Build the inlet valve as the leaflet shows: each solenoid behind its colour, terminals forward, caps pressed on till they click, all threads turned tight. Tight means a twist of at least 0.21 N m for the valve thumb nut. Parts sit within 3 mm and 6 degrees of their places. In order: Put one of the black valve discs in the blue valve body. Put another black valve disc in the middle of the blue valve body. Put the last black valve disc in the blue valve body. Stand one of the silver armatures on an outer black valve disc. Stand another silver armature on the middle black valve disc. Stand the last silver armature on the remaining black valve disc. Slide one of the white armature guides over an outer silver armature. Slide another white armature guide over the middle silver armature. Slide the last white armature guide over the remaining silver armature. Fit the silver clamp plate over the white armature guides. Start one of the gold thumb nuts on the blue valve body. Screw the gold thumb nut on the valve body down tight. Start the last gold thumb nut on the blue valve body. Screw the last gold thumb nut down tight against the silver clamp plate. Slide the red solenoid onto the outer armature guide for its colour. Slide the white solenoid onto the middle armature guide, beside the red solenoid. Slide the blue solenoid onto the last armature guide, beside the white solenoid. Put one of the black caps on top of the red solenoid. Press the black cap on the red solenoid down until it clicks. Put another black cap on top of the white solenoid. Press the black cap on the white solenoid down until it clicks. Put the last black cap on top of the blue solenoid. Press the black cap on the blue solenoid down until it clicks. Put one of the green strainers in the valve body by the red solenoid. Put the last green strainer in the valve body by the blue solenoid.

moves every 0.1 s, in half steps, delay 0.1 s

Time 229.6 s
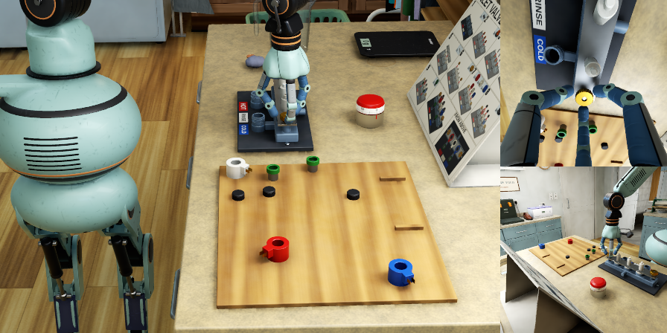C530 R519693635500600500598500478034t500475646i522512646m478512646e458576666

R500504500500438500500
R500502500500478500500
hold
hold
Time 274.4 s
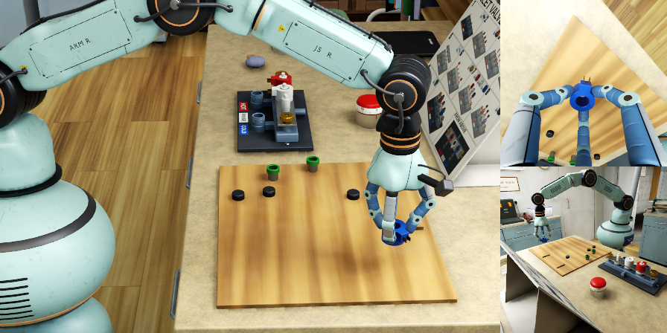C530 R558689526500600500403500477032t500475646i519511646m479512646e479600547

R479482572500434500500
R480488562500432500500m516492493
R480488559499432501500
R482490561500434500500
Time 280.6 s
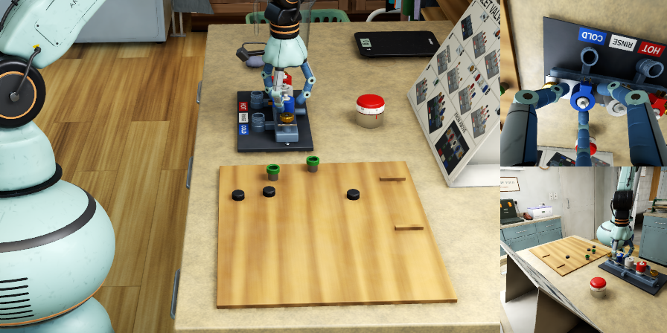C530 R519691647500600500531500595049t500467646i528517647m472516646e454584609

R500468500499500501500
R500480500
R500494500
hold
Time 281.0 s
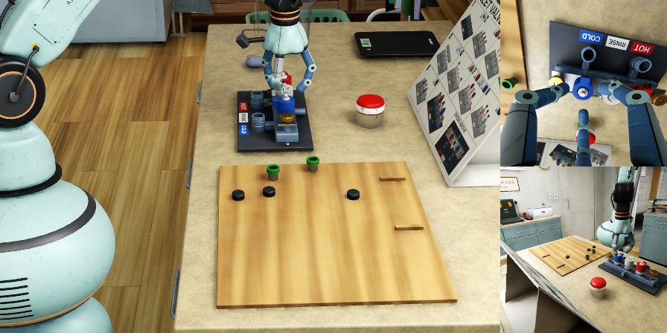C530 R519685647500600500531500595049t500467646i529516647m471516646e452582608

hold
R500482497t500501500i497498499m503499499
R500464492t500506499i492495498m508496498
R496458476500502500500t500502500i497498499m503499499
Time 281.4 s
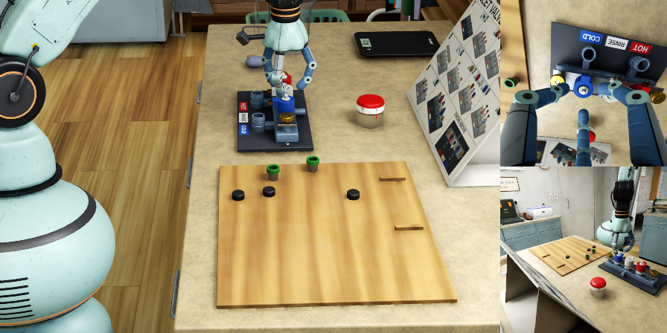C530 R519682647500600500531500595048t500468646i528516646m473516646e452581607

R493466456500504500500t500507499i492495498m508495498
R489484429500506500500t500497501i504503501m496502501
R487504408500506500500m496502502
R486514395500508500500
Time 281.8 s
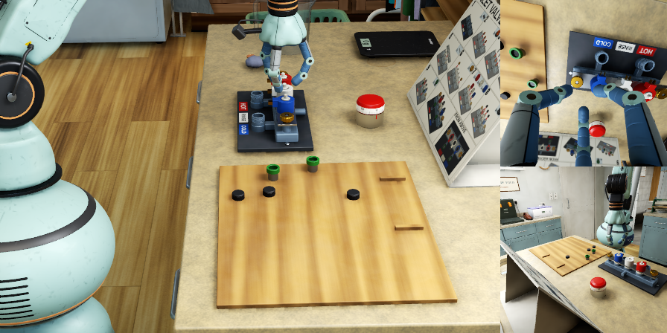C530 R517677635500600500534500594039t500471646i523513645m477513645e448574602

R483516390499510501500
R481518388499510501500
R483518387499510499500
R483518387497510500500
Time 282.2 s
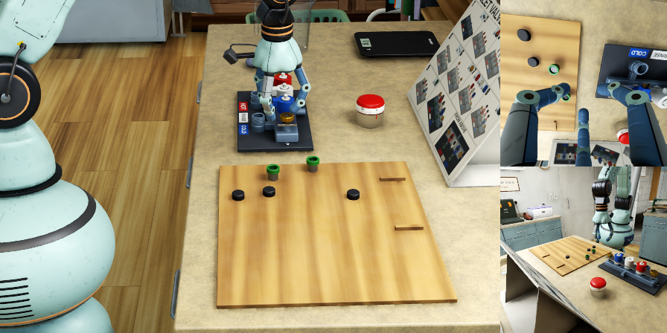C530 R514681611500600501540499591047t500468647i527516646m473516647e445568592

R483518387499510501500
R486524401
R487530419497504500500
R493546445497504500500
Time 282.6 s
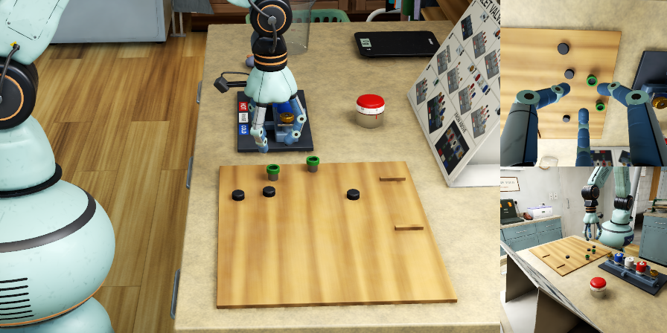C530 R510685588500600501546499589047t500468647i527516646m473516647e445565583

R497558469
R500554486
R499538496
R499520501
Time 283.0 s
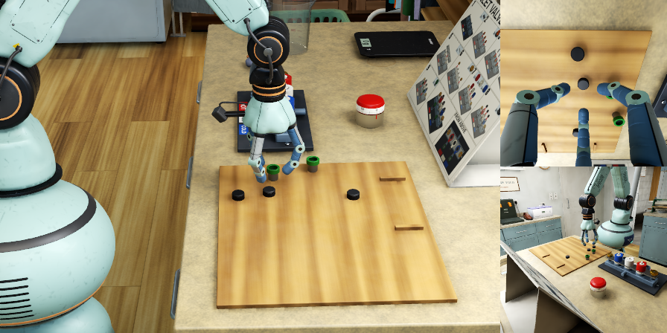C530 R509696581500600500547500588047t500468647i527516646m473516647e451568581

hold
hold
hold
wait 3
R500514497t500505500i497498500m505497500
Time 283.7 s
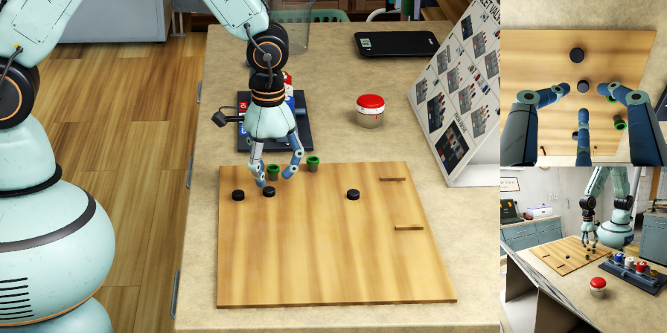C530 R509698582500600500547500588047t500468647i527516646m473516647e452569581

R500526497
R499532499t500505500
R500532500t500505500i497498501m505497500
R500524500t500505500i497498501m505497500
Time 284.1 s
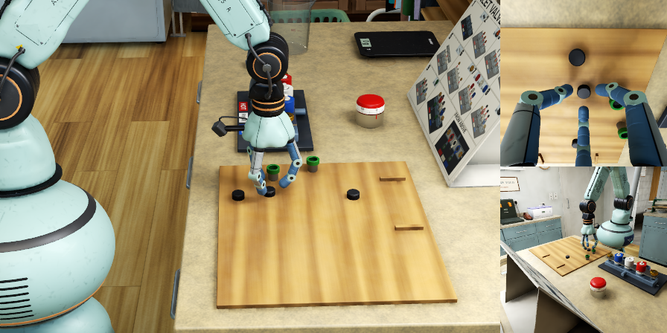C530 R509703581500600500547500588038t500473647i525514646m477513647e455571581

R500516500t500505500i496498500m505497500
R500508500t500505500i495497500m505497500
Rt500505500i495497500m505497500
R500502500t500505500i496497500m505497500
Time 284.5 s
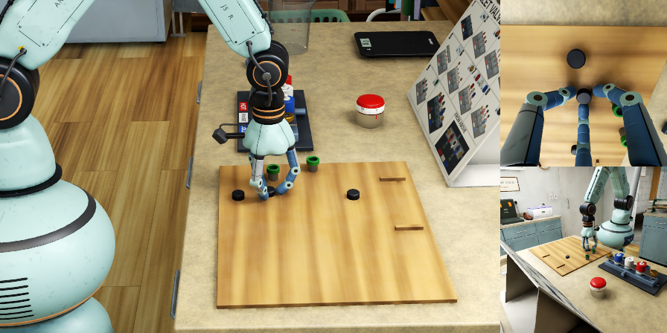C530 R509706581500600500547500588027t500479647i521512647m483510647e457573582

Rt500505500i495497500m505497500
Rt500503500i495497500m505497500
Rt500503498i495497497m505497497
R499500499t500508496i489494494m511494493
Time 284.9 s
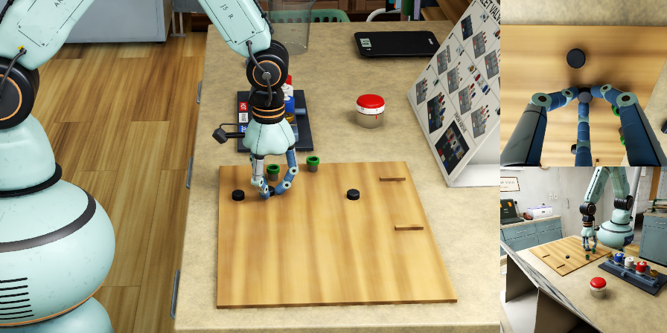C530 R509706581500600500547500588021t500483647i518510648m486508648e457573582

R499486499t500513493i483491490m516491489
R500466503i483491491
R501446516t500508496i488493494m510495495
R503436531m509496496
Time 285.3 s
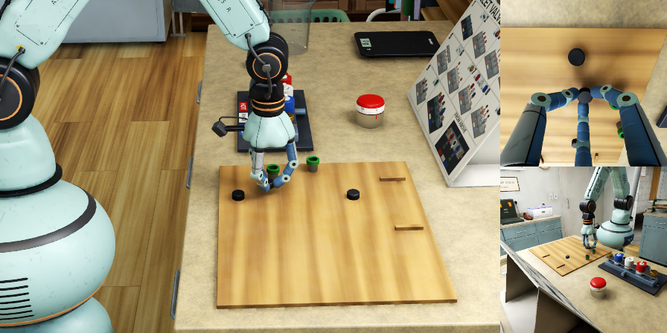C530 R509701582500600500547500588017t500484646i518510646m488506645e455571581

R506438562
R509450590t500510496i486492493m512495494
R512460610t500510495i486491492
R512470616t500511494i484490491m514493492
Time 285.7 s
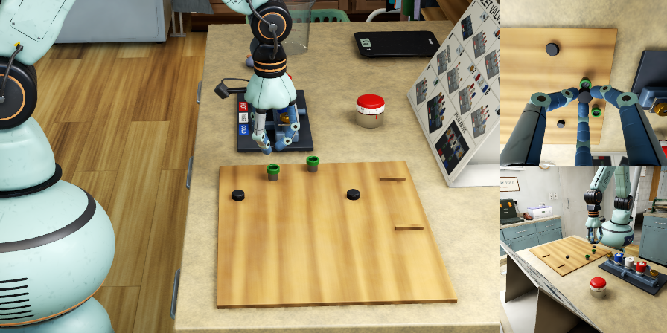C530 R511689597500600500547500588018t500484646i518510647m487507646e447567586

R513472617t500512495i483490491m515493492
R513472620503498500500
R513472617t500511495
R513472620
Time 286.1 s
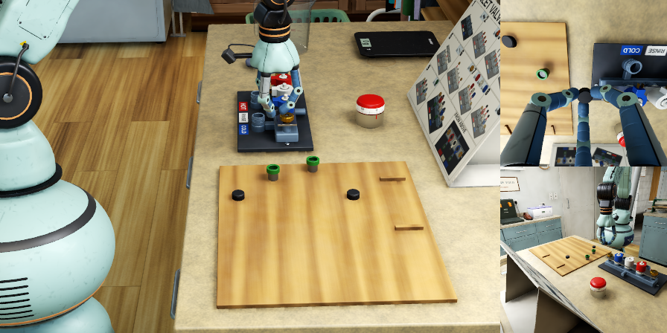C530 R513682623500600500546500589017t500484646i518510646m488507646e446570595

R513472617
R513472617
R512472616
R513472617
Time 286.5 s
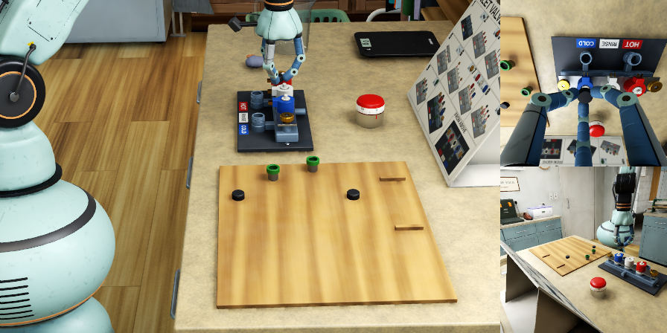C530 R516676649500600500546500589017t500484646i518510646m488507646e448577606

R512480610
R510494598
R507520572
R507542544
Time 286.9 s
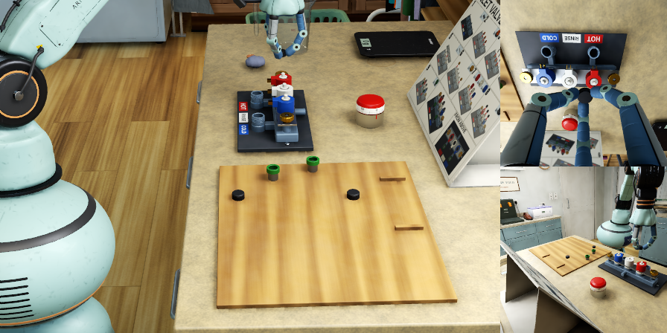C530 R518673672500600499546500589017t500484646i518510646m488507646e452589617

R504546521
R501540507t500512494i484489490m514494492
R500522500
R499508499500498500500
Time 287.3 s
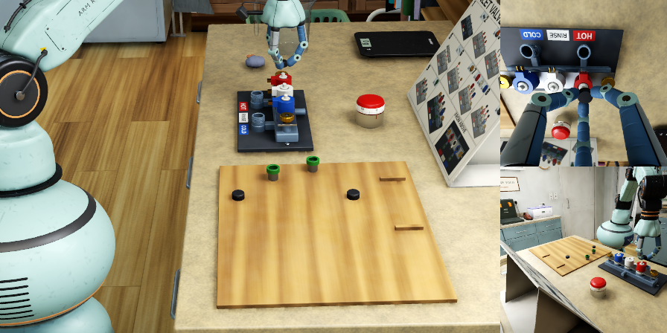C530 R519682676500600500546500589017t500484646i518510646m488507646e455597621

hold
hold
hold
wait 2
R504512499
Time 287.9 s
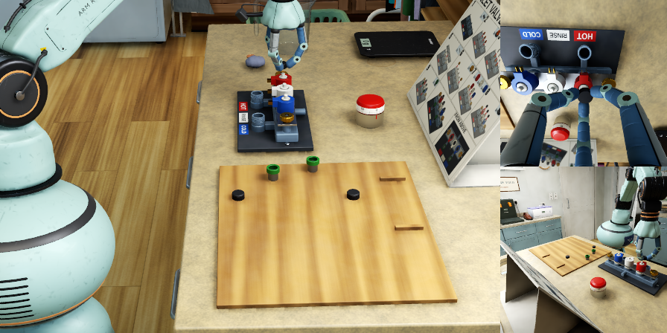C530 R519682676500600500545500589017t500484646i518510646m488507645e455597621

R507524496
R506524497
R501518499t501512494i483490491m513494494
R500510500
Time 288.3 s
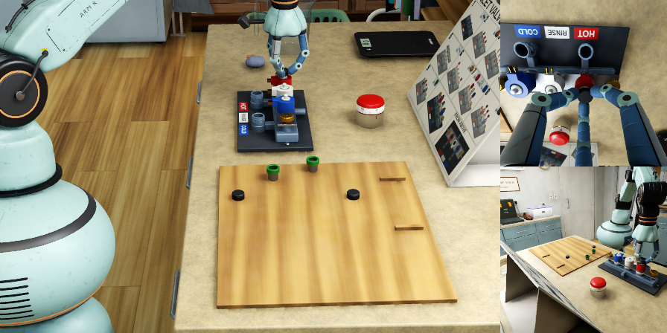C530 R520687676500600500545500589017t500484646i518510646m488507645e456598621

R500504500
hold
hold
R500498500t501508496i487492494m510495495
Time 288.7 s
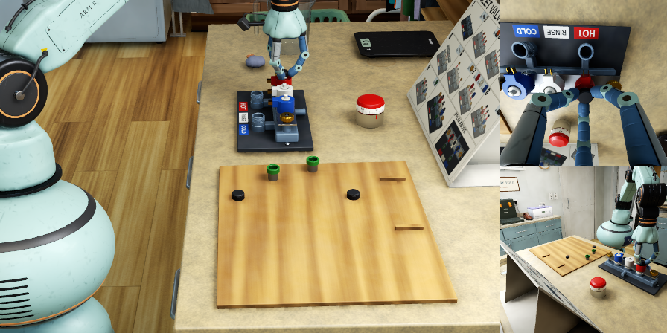C530 R520687676500600500545500589017t500484646i518510646m488508646e456599622

R500496500t500503498i495497498m504498498
Rt500499500i501500500m499501500
Rt500497500i503501500m497502500
Rt500495500i504502500m496502500
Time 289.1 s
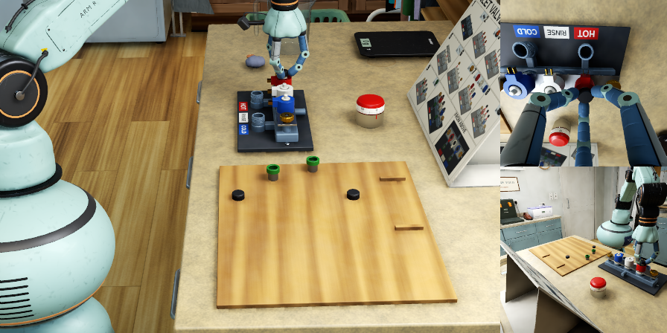C530 R520687676500600500545500589020t500483646i520511647m487508646e456599622

R500498500t500491501i506504500m490505500
R500492500t500493501i504503500m492504500
R500486500i500501500
R500480500i498499500
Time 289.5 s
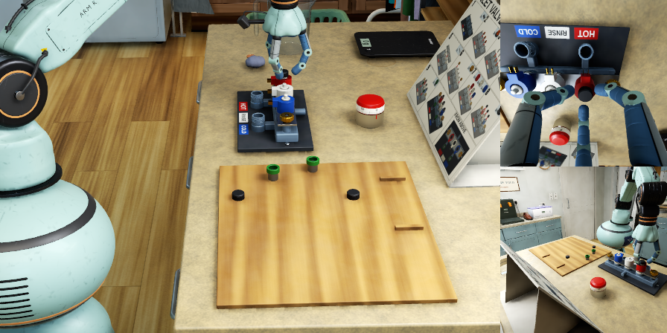C530 R520686676500600500545500589036t500475647i525514647m479512646e456598621

R500480500
R500486500
hold
hold
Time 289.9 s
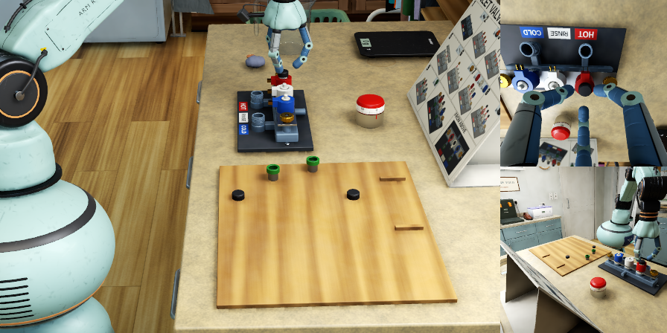C530 R520682676500600500545500589035t500474647i522513647m478513646e455597621

hold
Rt500505500i495497500m504498500
R499502501
Rt500506500m504498500
R497502503t500506500i495497500m504498500
Rt500505500i495497500m504498500
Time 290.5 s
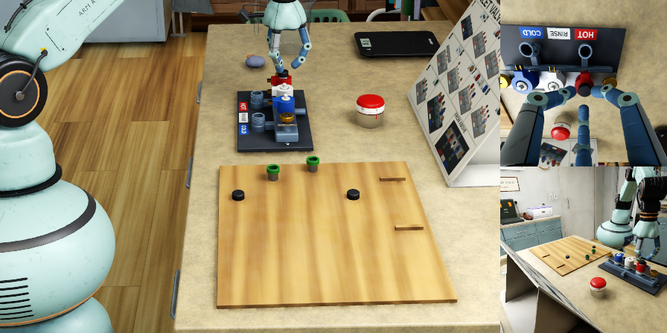C530 R519683676500600500545500589026t500479647i518510647m481511646e455597621

R497500500t500505500i495497500m504498500
R497500500t500505500i495497500m504497500
Rt500505500i495497500m504497500
Rt500505500i495497500m504497500
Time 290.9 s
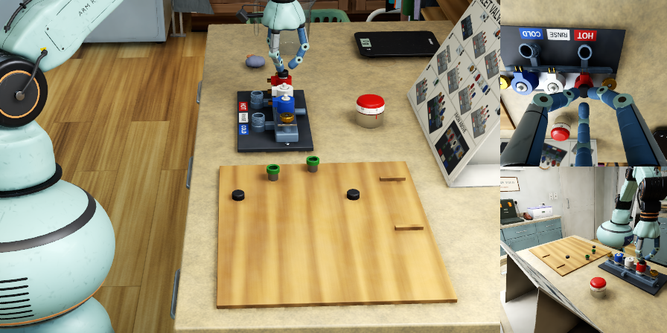C530 R519683676500600500545500589015t500485647i513508647m485509646e455597621

R501502501t500505500i495497500m504498500
Rt500505500i495497500m504498500
R500502500t500506500i495497500m504498500
R500504500m504497500
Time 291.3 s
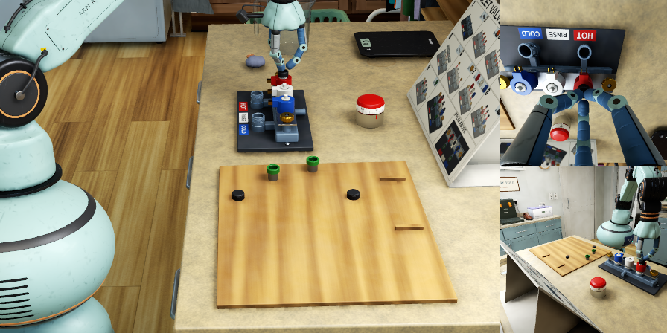C530 R519683676500600500545500589004t500492647i508504647m489506647e455597621

R500508500m504497500
R500512500m505497500
R499516499t500504498i495496497m503498498
R500522500t500508496i491494495m507496496
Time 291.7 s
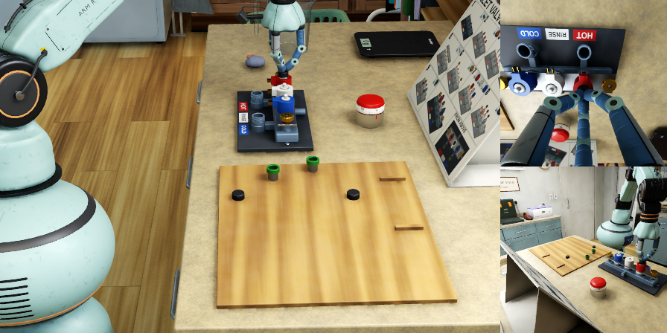C530 R519684676500600500545500589000t500493648i506504648m492504648e455597621

R500528500t500510494i488492492m510494493
R501528499t500514492i483489489m515492490
R501530499t500513493
R503530497i484489490
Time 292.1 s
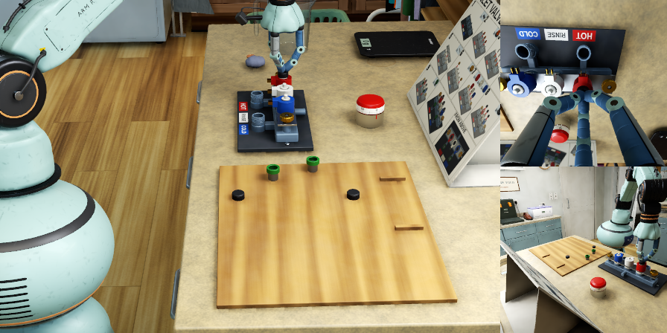C530 R518684676500600501545499589000t500495647i505504647m493504646e455598622

hold
R503522497
R503514497
R503502497
R503492497
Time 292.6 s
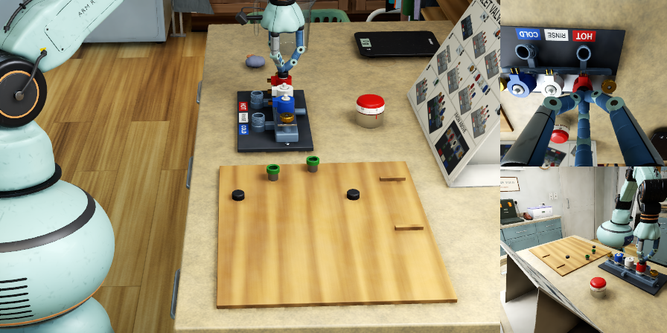C530 R519684676500600500545500589000t500495647i505505647m493504646e455597621

R501490499
hold
hold
hold
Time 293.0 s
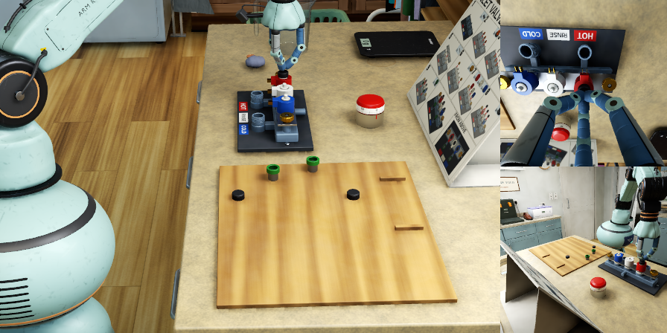C530 R519683676500600500545500589000t500495647i505504647m493504646e455597621

Rt500512493m513492491
R500502500t500505496i492494493m507496494
Rt500492499i505501498m495502499
Rt500483499i515507499m487507500
Rt500483500i515508500m487508501
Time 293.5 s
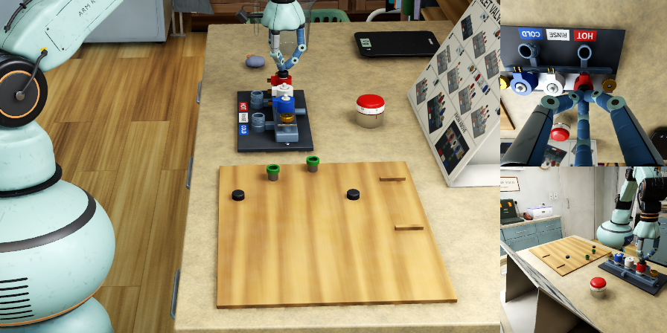C530 R519683676500600500545500589001t500491646i507504646m492504645e455597621

R500502500
hold
R500506500t500499500
R500512500
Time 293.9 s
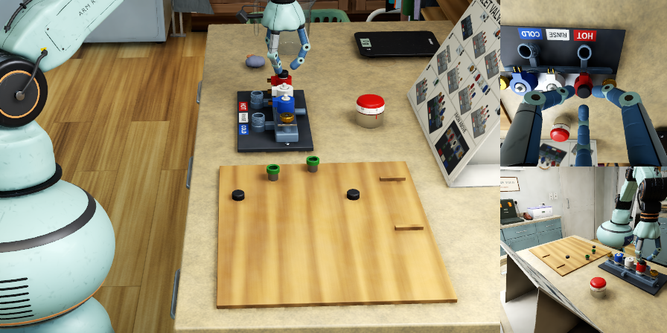C530 R519683676500600500545500589031t500476646i520512646m480512647e455597621

R500518500
R499518501
R499514501
R500510500
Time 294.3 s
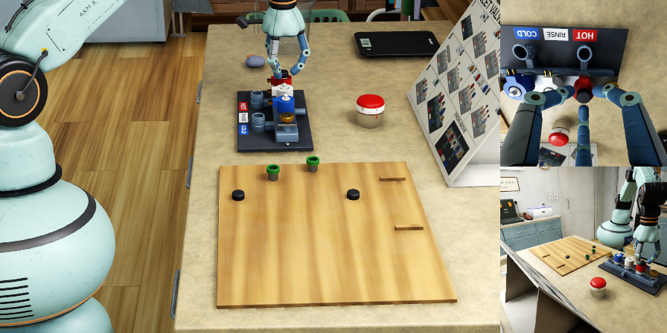C530 R519687676500600500545500589031t500476646i521512646m479512647e456598622

hold
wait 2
Rt500504500i496498500m504497500
hold
Rt500504500i496497500m504497500
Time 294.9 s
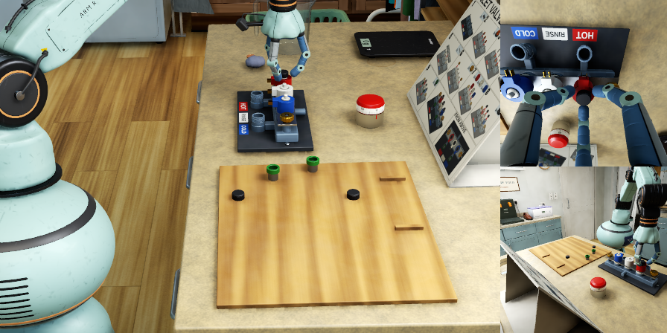C530 R519688676500600500545500589030t500477646i520512646m480512647e456599622

Rt500504500i496497500m505498500
Rt500504500i496497500m500501500
Rt500504500i498499500m500501500
Rt500502499i496498498m506497498
Rt500506497i491495495m511493495
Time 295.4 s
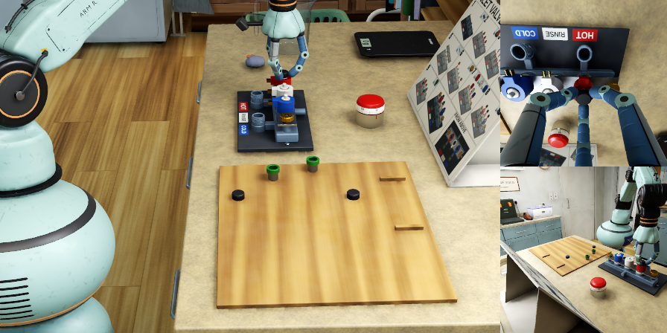C530 R519688676500600500545500589021t500482647i516510647m482510647e456599622

R500498500t500504497i493495496m510494495
R500496500t500506497i491495495m510494495
Rt500507497i490494495m511494495
R500496500t500509496i488493494m513493494
Rt500510496i487492493m514493493
Rt500511495i486491492m516492491
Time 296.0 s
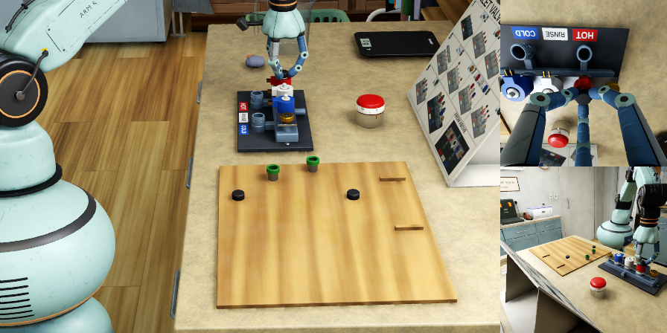C530 R519688676500600500545500589019t500483646i515509646m484508647e456599622

Rt500512494i485491491m516491490
hold
Rt500509496i488493494m512493494
Rt500503499i496498498m504498498
Rt500499500i501501500m499501500
Rt500497500i503502500m497502500
